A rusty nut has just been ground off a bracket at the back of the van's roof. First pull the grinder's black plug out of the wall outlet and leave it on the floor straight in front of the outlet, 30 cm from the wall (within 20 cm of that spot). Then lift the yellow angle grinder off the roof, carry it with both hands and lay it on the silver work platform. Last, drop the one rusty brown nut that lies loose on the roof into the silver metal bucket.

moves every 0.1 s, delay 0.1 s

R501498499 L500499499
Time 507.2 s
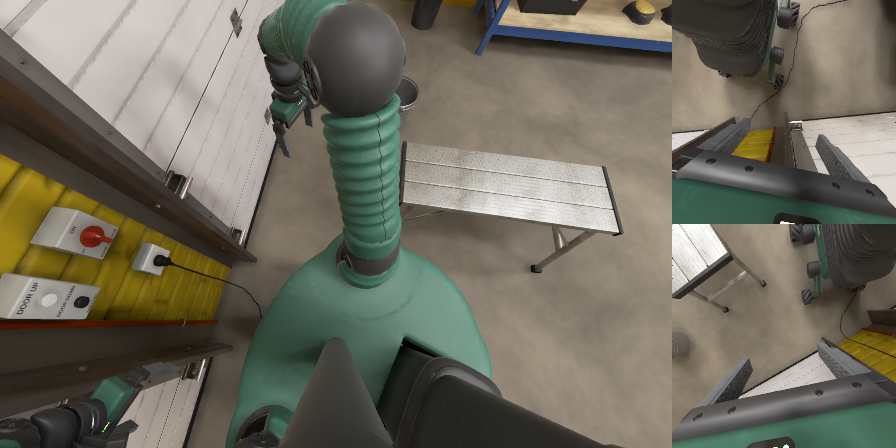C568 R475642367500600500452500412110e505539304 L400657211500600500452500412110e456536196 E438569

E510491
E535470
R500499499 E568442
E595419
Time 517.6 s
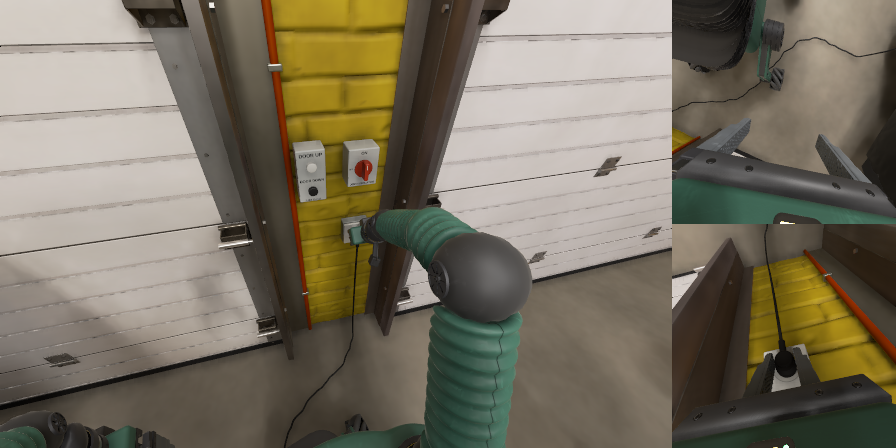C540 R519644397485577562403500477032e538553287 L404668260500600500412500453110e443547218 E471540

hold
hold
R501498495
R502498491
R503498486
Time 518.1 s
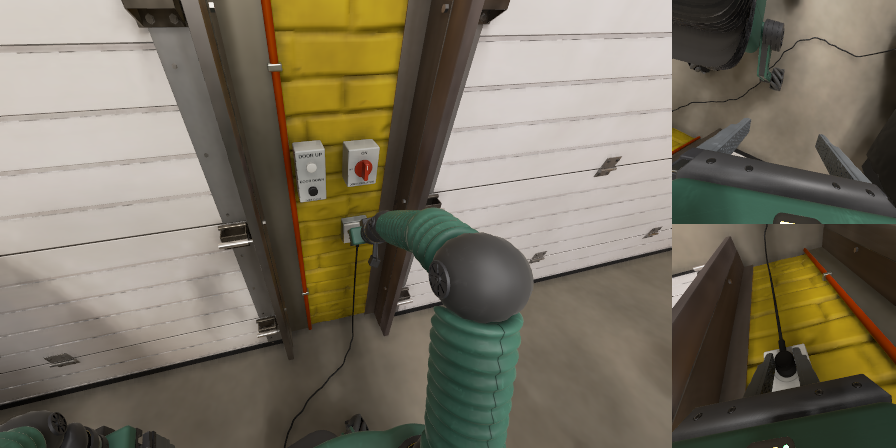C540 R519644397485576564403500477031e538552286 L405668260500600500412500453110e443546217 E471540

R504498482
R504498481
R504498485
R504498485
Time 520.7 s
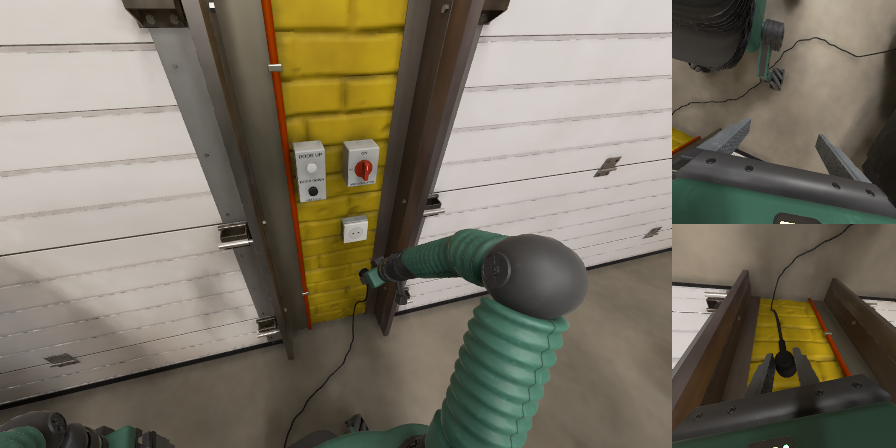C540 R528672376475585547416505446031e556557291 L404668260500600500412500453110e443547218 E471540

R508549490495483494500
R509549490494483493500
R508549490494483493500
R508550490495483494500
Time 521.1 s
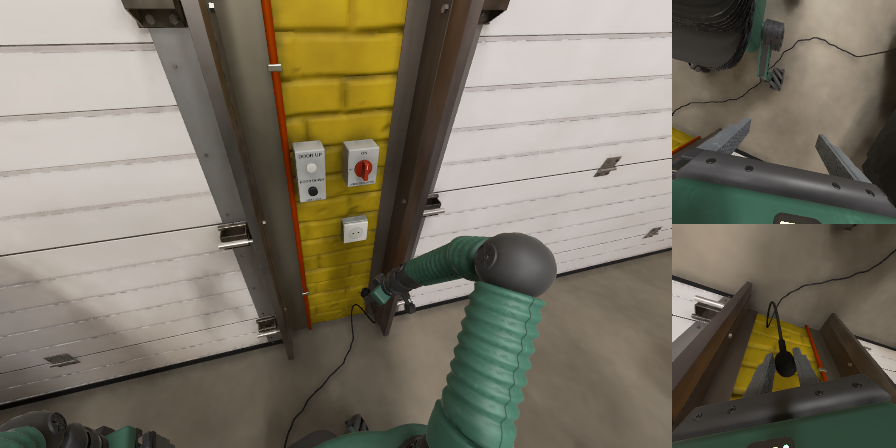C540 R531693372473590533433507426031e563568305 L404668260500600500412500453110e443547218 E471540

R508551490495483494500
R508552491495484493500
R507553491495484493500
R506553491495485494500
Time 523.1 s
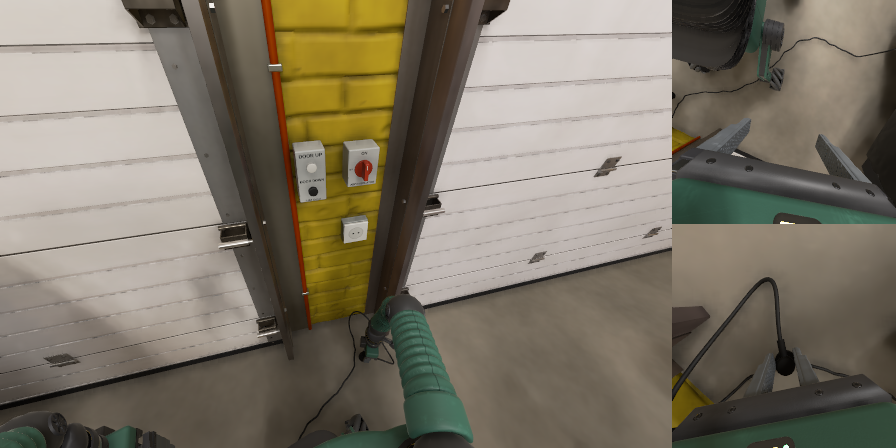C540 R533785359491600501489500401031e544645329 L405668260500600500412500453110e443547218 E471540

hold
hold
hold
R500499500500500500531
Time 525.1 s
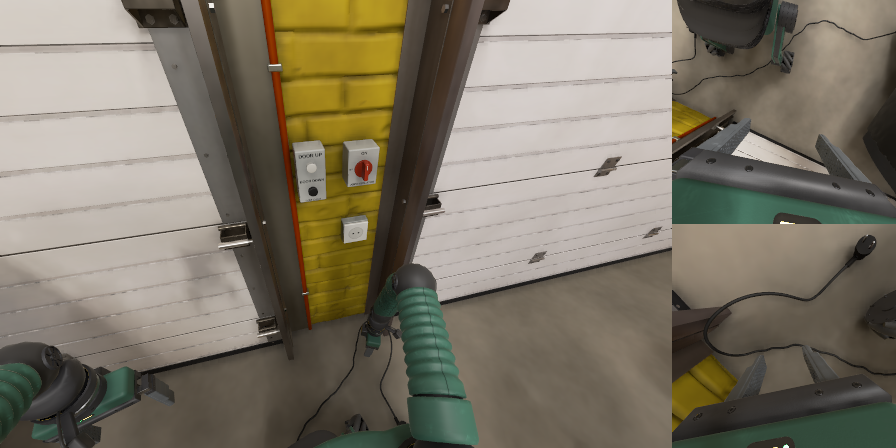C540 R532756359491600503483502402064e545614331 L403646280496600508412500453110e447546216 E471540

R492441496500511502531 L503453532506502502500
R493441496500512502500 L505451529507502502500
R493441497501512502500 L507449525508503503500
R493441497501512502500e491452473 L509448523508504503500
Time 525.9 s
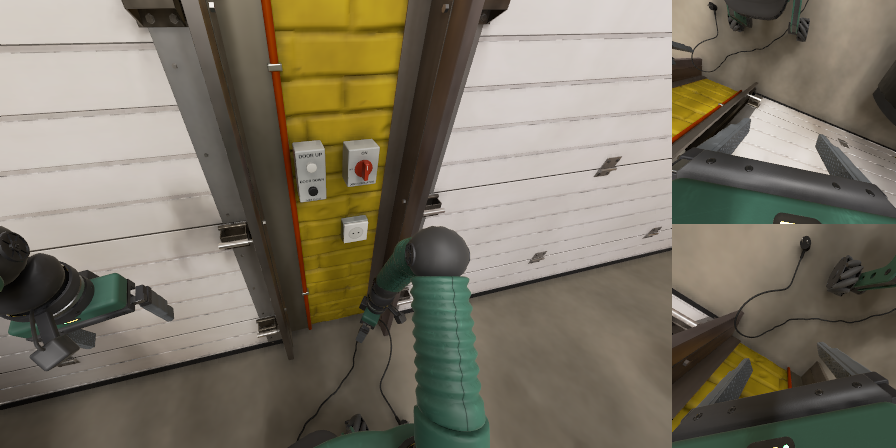C540 R526705356488599511449503414110e539567308 L410602304489595529407501462110e451545213 E471540

R492441496501513502500 L516446512509507503500
R492441496501513502500 L516447511509507503500
R493441497501513503500 L515449510508506503500
R494441497501513503500 L514454509507505502500
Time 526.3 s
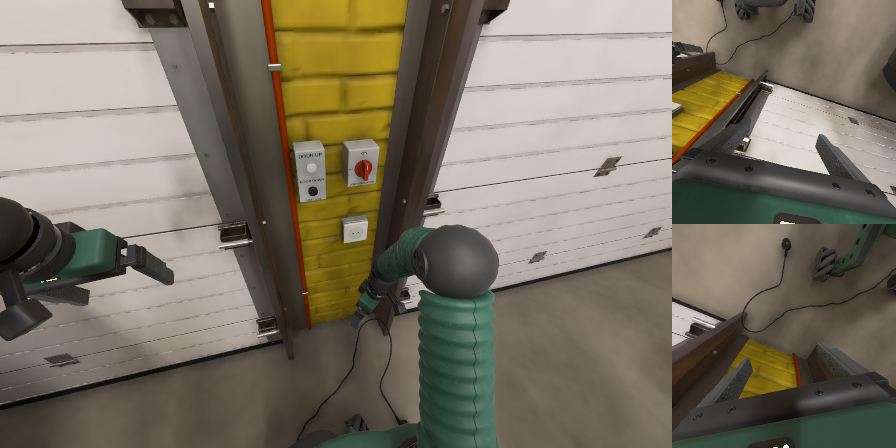C540 R523681355487598515434503425110e536554290 L417580309488590541404501471110e451545213 E471540

R495441498502512503500 L512462508506505502500
R496440498502511502500 L509471506505504502500
R498440498502511502500 L505483503
R498440498503511503500
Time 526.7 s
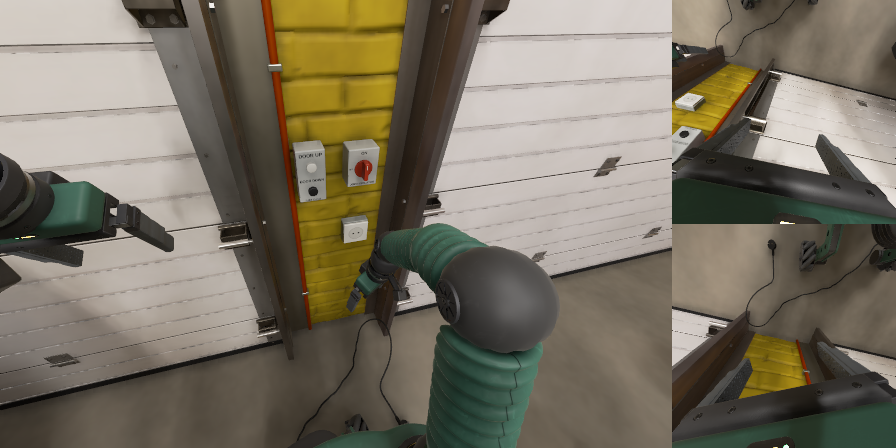C540 R522660354487597520423503436110e537549277 L422566312488587548403500477110e451546215 E471540

R499440499504511503500
R501440500504510503500
R503440500504509504500
R504440500505508504500
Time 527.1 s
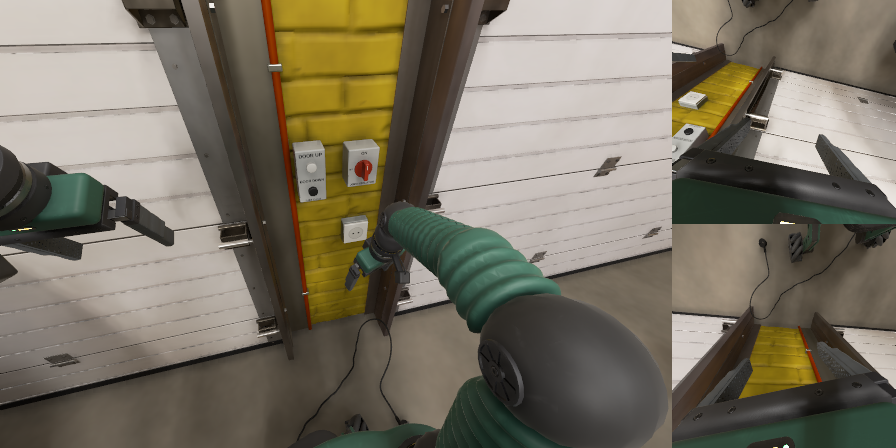C540 R522633354486595528413502450110e540545259 L422565312488587548403500477110e451546215 E471540

R506440501505508504500
R507441502506508503500
R510441502507507503500
R512441502508505504500
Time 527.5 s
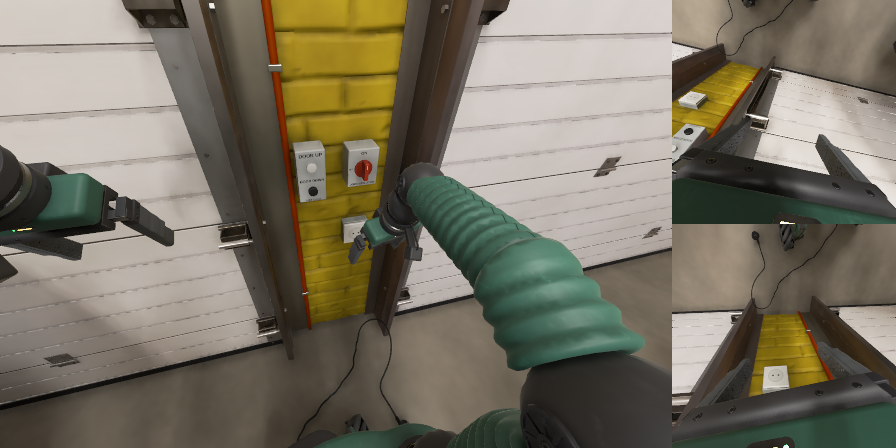C540 R524608355485591538408502461110e541545250 L422565312488587548403500477110e451546215 E471540

R514442503509504504500
R516443505510504504500
R518443505510503504500
R520443505511502504500
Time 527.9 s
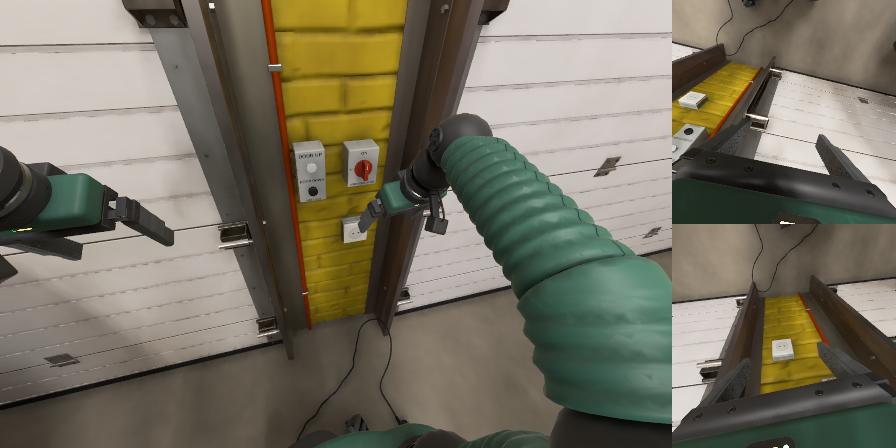C540 R530587356483586549406501466110e542546246 L422565312488587549403500477110e451546215 E471540

R520443505511502504500
R519444505511503504500
R518447504510502504500
R517451504510502504500
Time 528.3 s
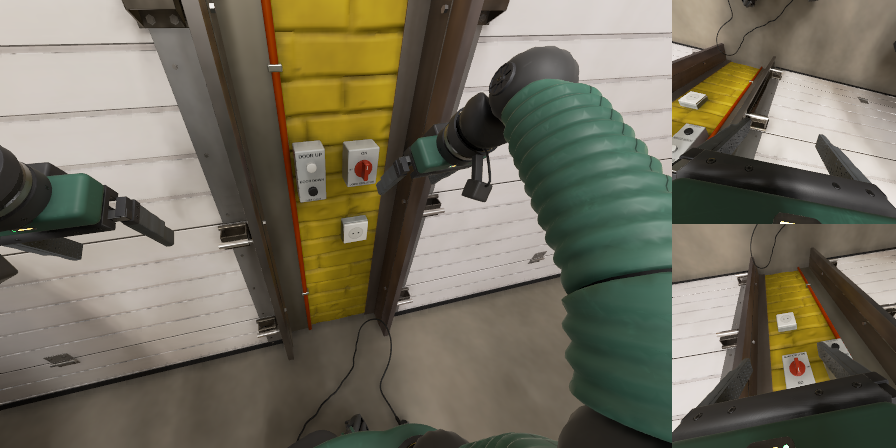C540 R539561358480575563405500470110e543546247 L422565312488587549403500477110e450546215 E471540

R514459504508502503500
R511468503507502502500
R506482501
R502492500
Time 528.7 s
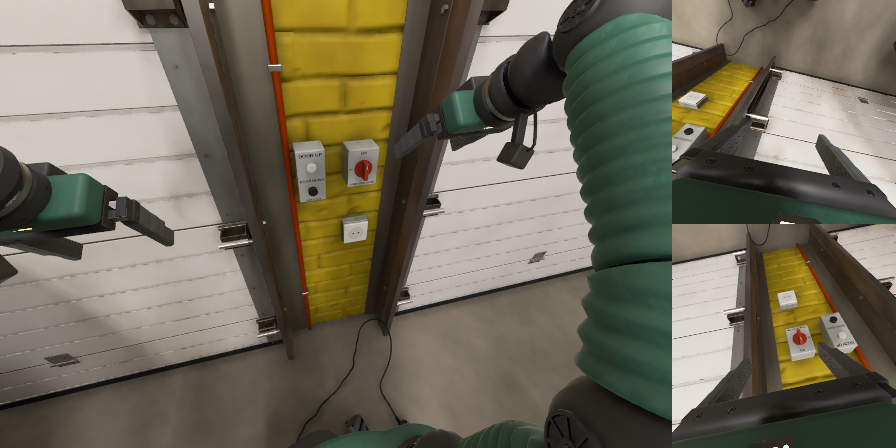C540 R544547359479568570404500472110e543546249 L422565312488587549403500477110e450546215 E471540

R500498500
hold
hold
hold
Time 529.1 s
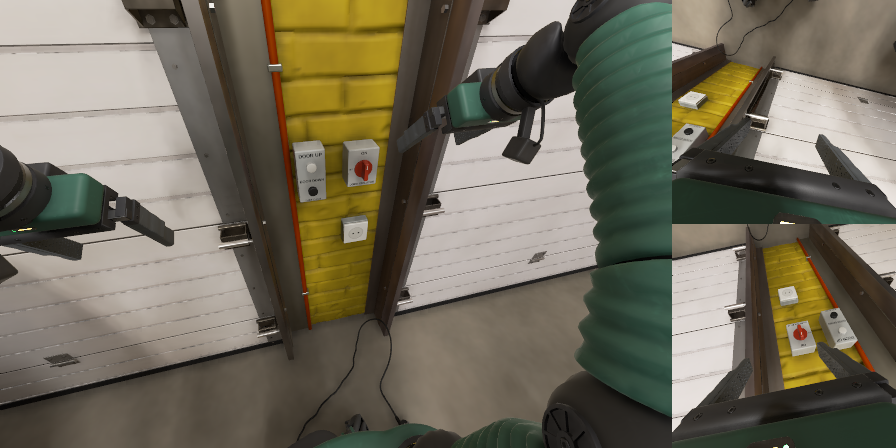C540 R544546360479567571404500472110e543545250 L422565312488587549403500477110e450546215 E471540

L500498499
L500497498
hold
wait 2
R500516497497499499460
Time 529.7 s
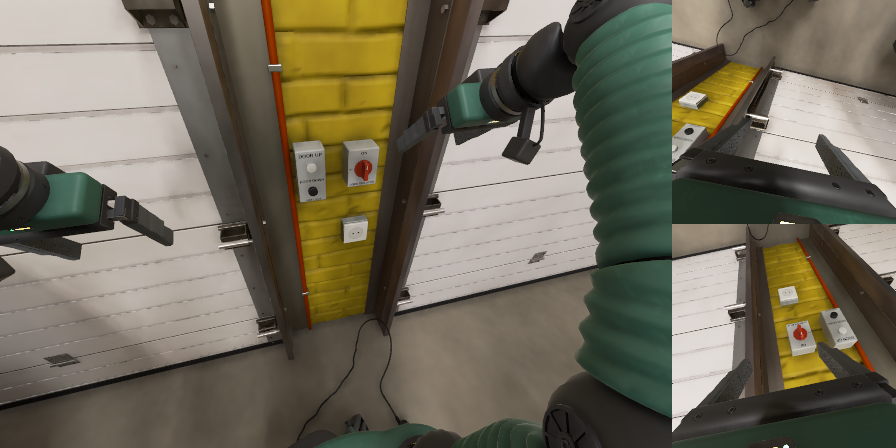C540 R544546360479567571404500472110e543545250 L422565312488587548403500477110e450546215 E471540

R500535495495499498460
R501548494493499498460
R501552493492499497472
R501555493491499497500
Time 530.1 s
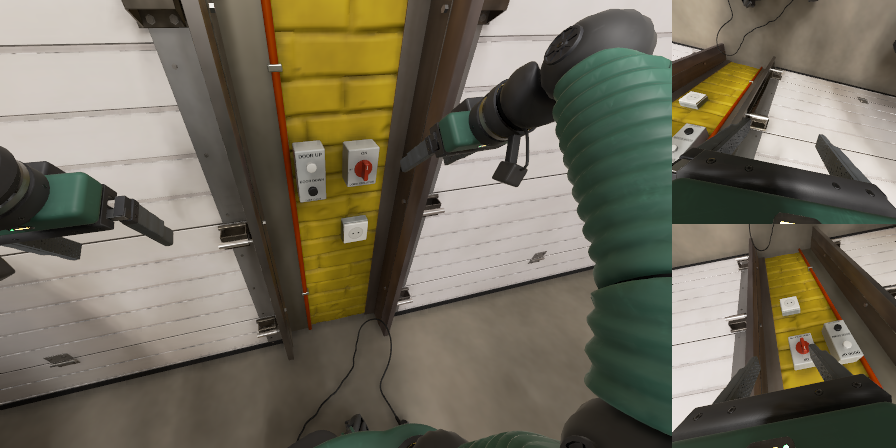C540 R545561358480573566404500471068e543546244 L422565312488587548403500477110e450546215 E471540

R501556493491499496500
R501555493490498497500
R501555493490498497500
R502556493491499497500
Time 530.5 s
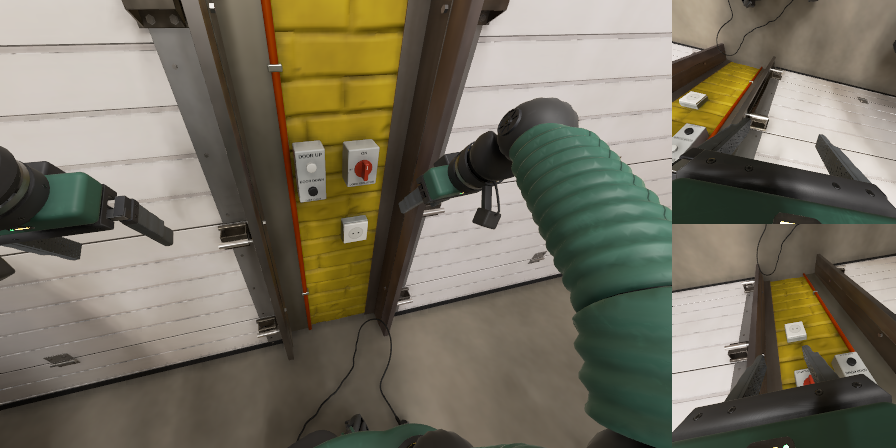C540 R545582356482580557405501469062e544546243 L422565312488587549403500477110e450546215 E471540

R501555492491499496500
R501554492491499496500
R502555493491499497500
R502555492491499497500
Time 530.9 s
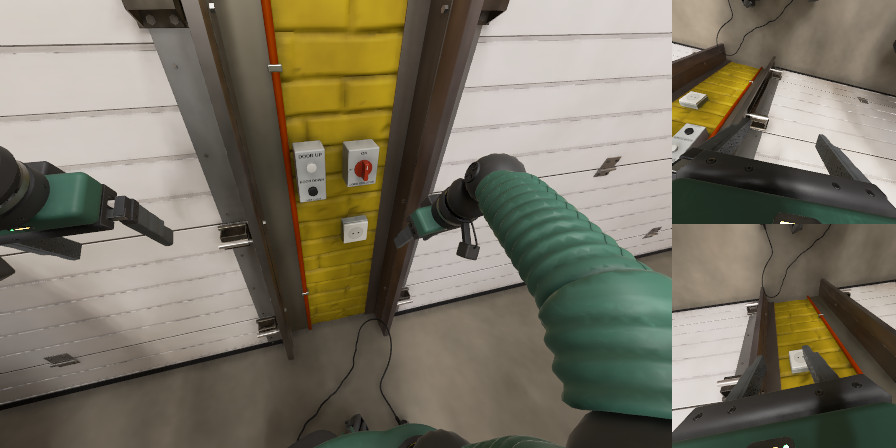C540 R545609353485589544406501467062e543546247 L422565312488587549403500477110e450546215 E471540

R502554491492499497500
R503554490493499497500
R503554489493499497500
R504554488493498497500
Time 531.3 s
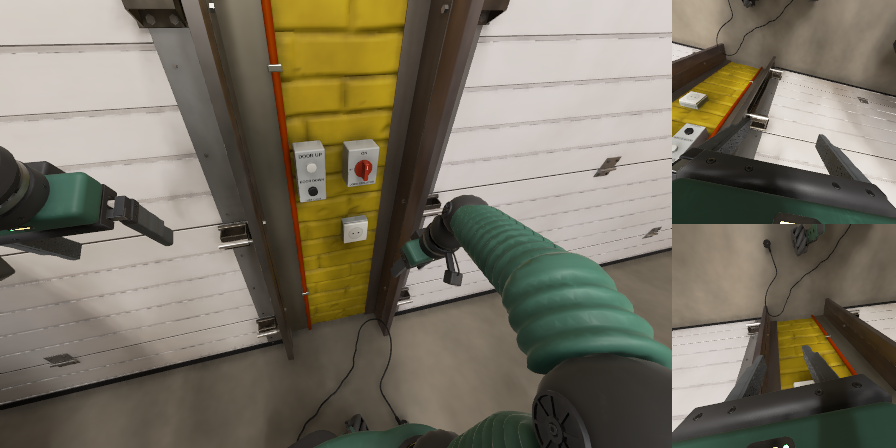C540 R547633350488594533406501465062e542545255 L422565312488587549403500477110e450546215 E471540

R504553487493499497500
R505553486494499498500
R505552486495499498500
R505552485495499498500
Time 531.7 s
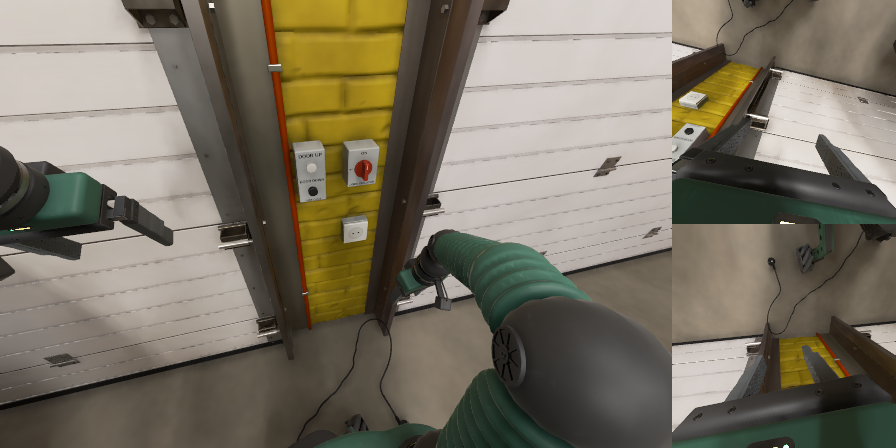C540 R548653345491597524407500464062e541546264 L422565312488587549403500477110e450546215 E471540

R505552485495499498500
R506552484496499498500
R506551483496499498500
R506551482496499498500
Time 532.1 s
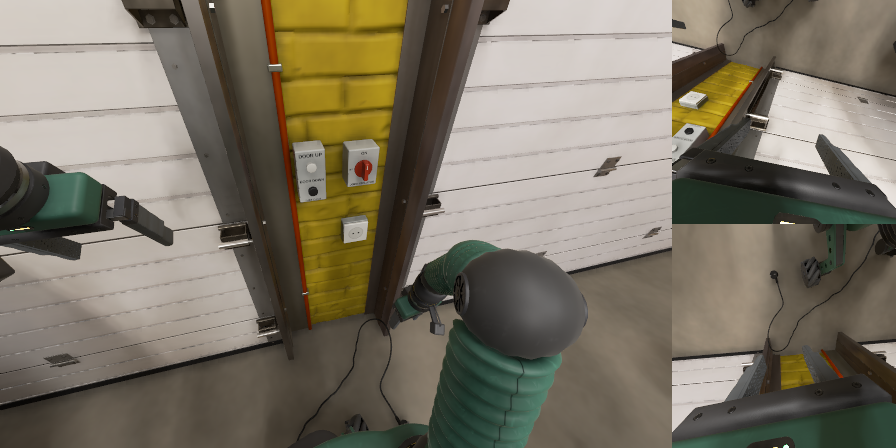C540 R550676339493598517407500462062e540549279 L422565312488587549403500477110e451546215 E471540

R507551482497499498500
R507550481497499498500
R507550480497499499500
R508550480498499499500
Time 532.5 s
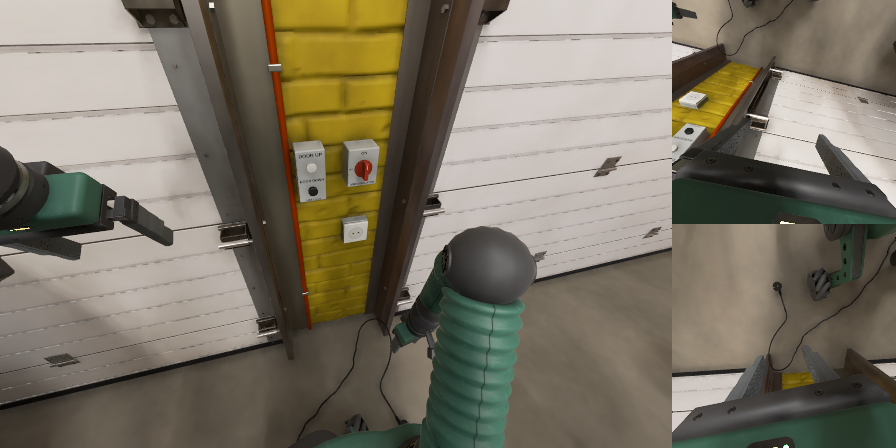C540 R553701331496599510408500460062e550562301 L422565312488587549403500477110e451546215 E471540

R508549480499499499500
R507549479499499499500
R507549479498499499500
R508549479
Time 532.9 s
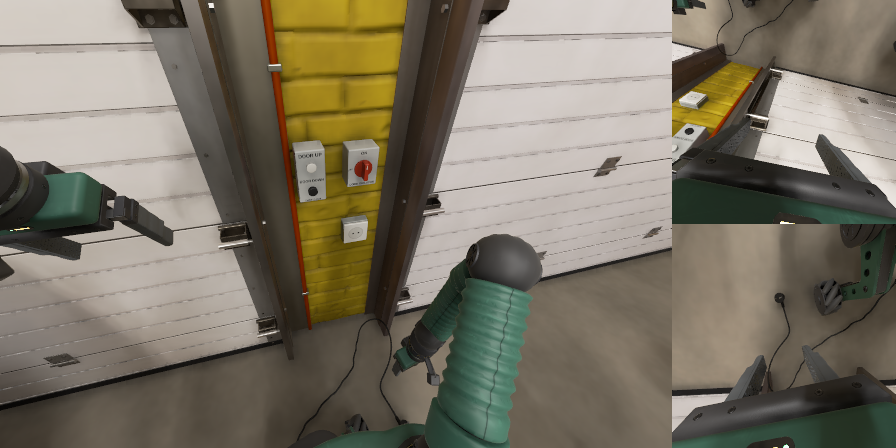C540 R556723322497600507409500459062e570581312 L422565312488587549403500477110e450546215 E471540

R508549478499499499500
R509549478498499499500
R509549479
R509549479498500498500
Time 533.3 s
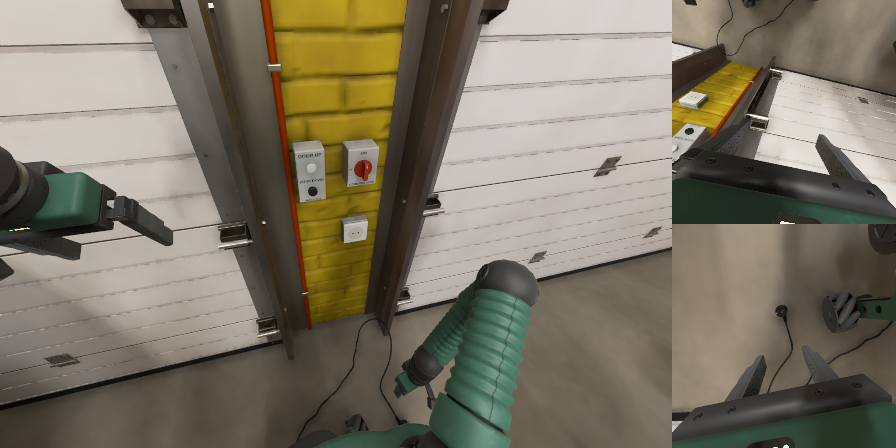C540 R560745313498600504409499458062e583604316 L422565312488587549403500477110e450546215 E471540

R508548479498499498500
R507545480
R507541482499499499500
R506533484499500499500
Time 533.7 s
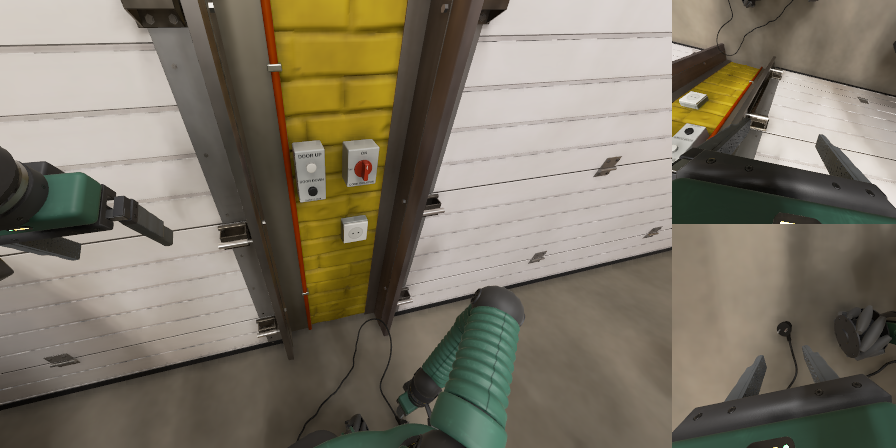C540 R563765305499600502410500457062e587626316 L422565312488587549403500477110e450546215 E471540

R505525488499500499500e505527494
R503513494
R501503498
hold
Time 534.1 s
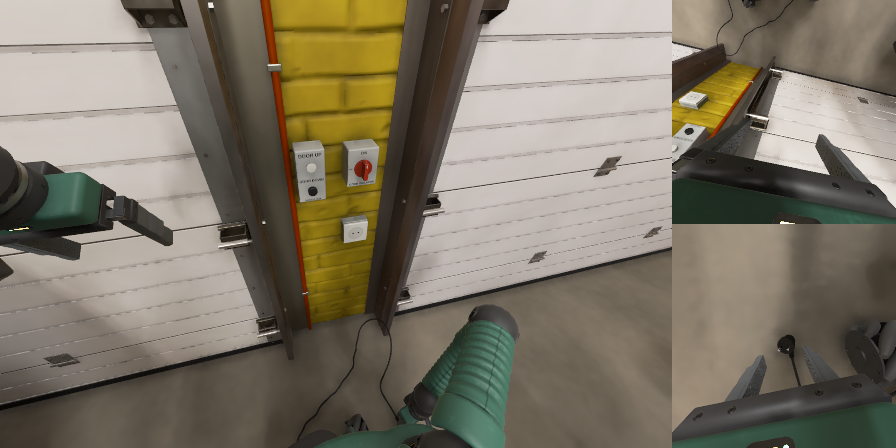C540 R564775301500600500410500456062e588633314 L422565312488587549403500477110e450546215 E471540

hold
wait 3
R500498501
hold
hold
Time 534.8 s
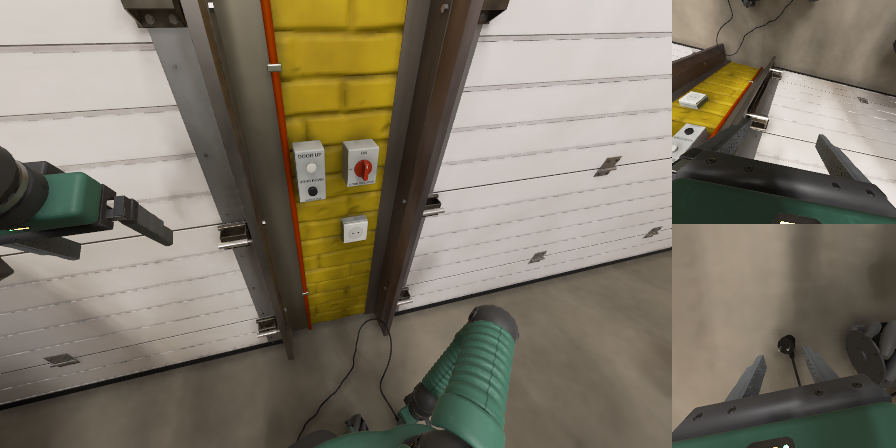C540 R564774301500600500410500457062e588633315 L422565312488587548403500477110e450546215 E471540

hold
R499513500500500500492
R498527499
R498533499
R499532500
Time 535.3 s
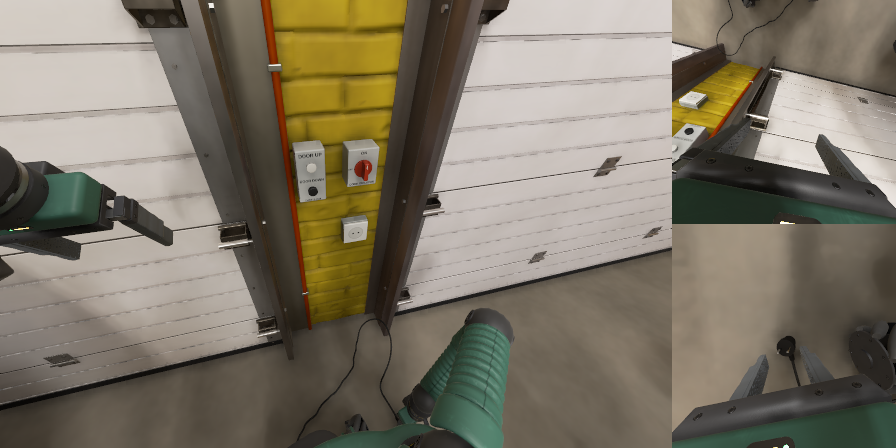C540 R564780301500600500410500457054e587638315 L422565312488587549403500477110e450546215 E471540

R499527499
R499521499
R499511500
hold
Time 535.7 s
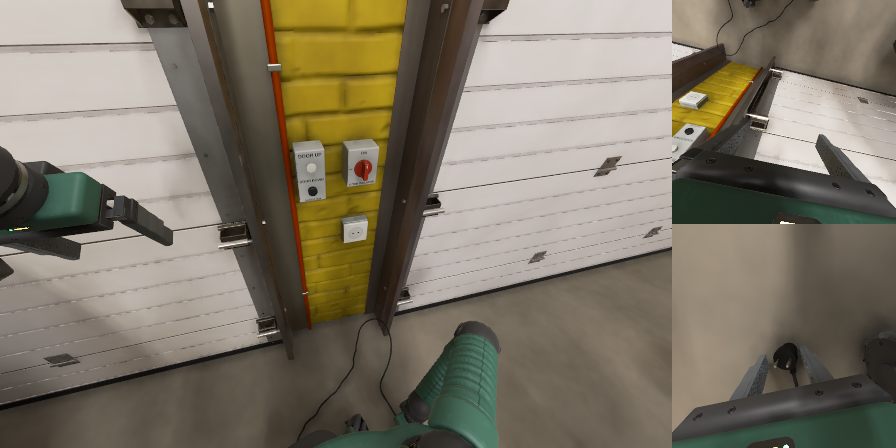C540 R564792301500600500410500457054e584649313 L422565312488587548403500477110e450546215 E471540

hold
R500498500500500500460
R500498500500500500460
R500498500500500500460
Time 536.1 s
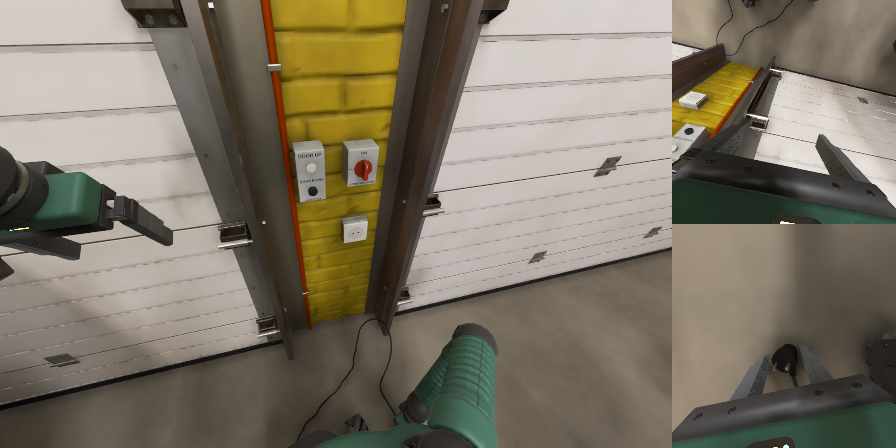C540 R563793301500600500410500457046e583650313 L422565312488587548403500477110e450546215 E471540

R500498500500500500460
hold
hold
R496491506e500493503
R492483512
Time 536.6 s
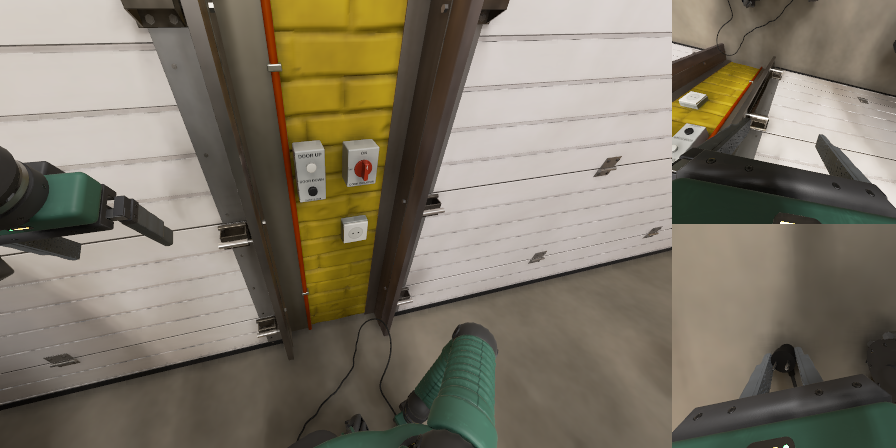C540 R563793301500600500410500457037e583649313 L422565312488587548403500477110e450546215 E471540

R488483520
R485488525
R483493529
R482495530
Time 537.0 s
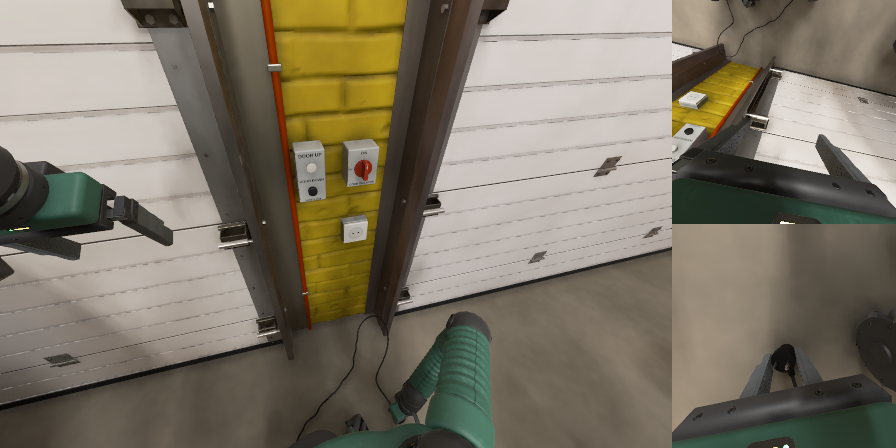C540 R559788308500600500410500456037e578644319 L422565312488587548403500477110e450546215 E471540

R483497531
R483499530501500500500
R485500526
R488501522
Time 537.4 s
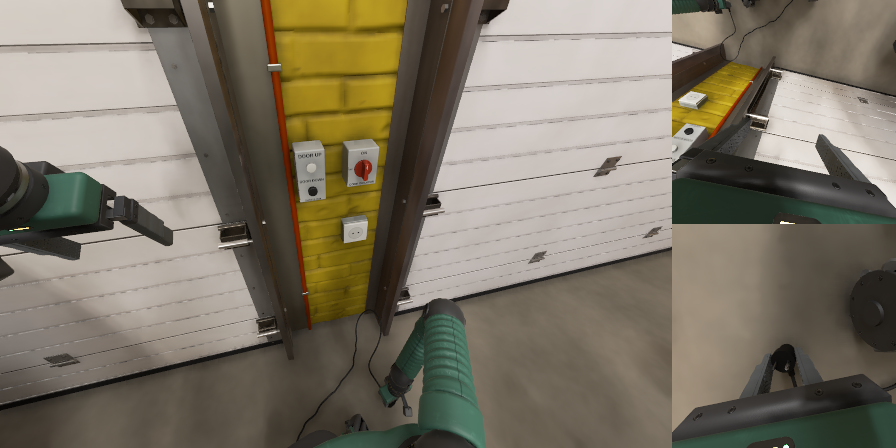C540 R552787321500600500410500457037e565642326 L422565312488587548403500477110e450546215 E471540

R491501517
R492503514
R493505511
R494507509
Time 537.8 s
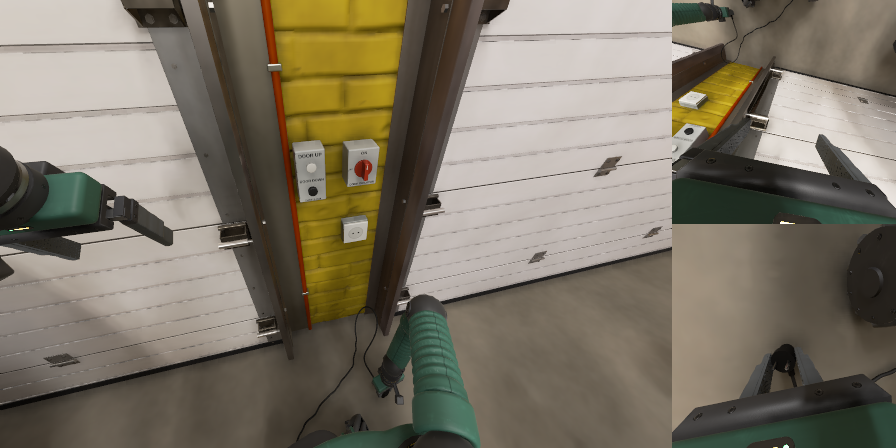C540 R547789329500600500410500457037e554643328 L422565312488587548403500477110e450546215 E471540

R495508507
R496508506
R498505504
hold
